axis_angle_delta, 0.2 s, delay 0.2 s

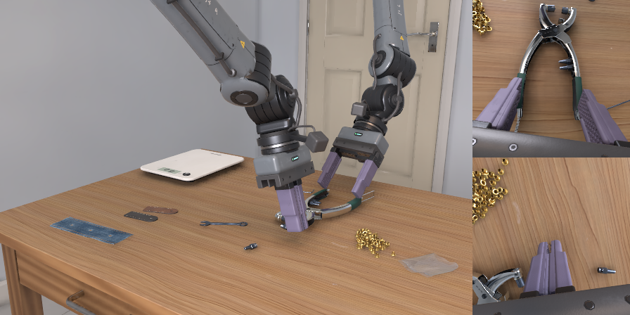R 245 -192 35, 27 -6 -96, -24 -97 -1, 3. L 253 29 36, -21 -64 -74, -95 31 0, 72. Base. Camera 525 -923 366, -46 85 -27, 88 47 -1

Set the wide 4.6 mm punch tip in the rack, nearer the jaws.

right position: -0.1 8.9 2.6; rotation: 0.81 -0.09 0.58 11.0; gripper: 0.0
left position: 0.0 0.3 -0.6; rotation: 0.94 -0.31 0.14 0.9; gripper: 7.2
base: 0.0 0.0 0.0
